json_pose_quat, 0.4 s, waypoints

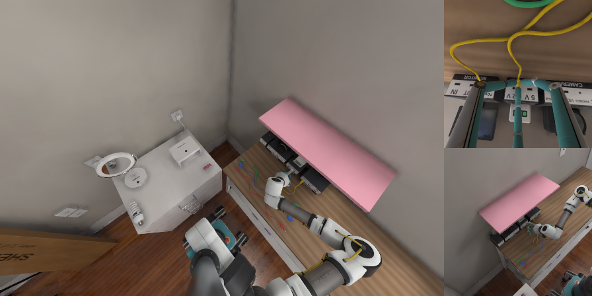R 665 -11 798, 74 -7 -67, 36 88 31, 10, tips 0 -9 198, 9 8 199, -11 7 200. Base. Camera 130 44 1758, 30 36 -88, 76 -65 0
{"arm": {"position": [0.665, -0.011, 0.798], "rotation": [0.402, 0.233, 0.883, 0.069], "gripper": 0.010, "thumb": [0.000, -0.009, 0.198], "index": [0.009, 0.008, 0.199], "middle": [-0.011, 0.007, 0.200]}, "base": [0.000, 0.000, 0.000]}

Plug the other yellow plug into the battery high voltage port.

{"arm": {"position": [0.672, -0.023, 0.801], "rotation": [0.394, 0.218, 0.890, 0.076], "gripper": 0.000, "thumb": [0.000, 0.000, 0.195], "index": [0.001, -0.006, 0.194], "middle": [-0.011, 0.007, 0.199]}, "base": [0.000, 0.000, 0.001]}
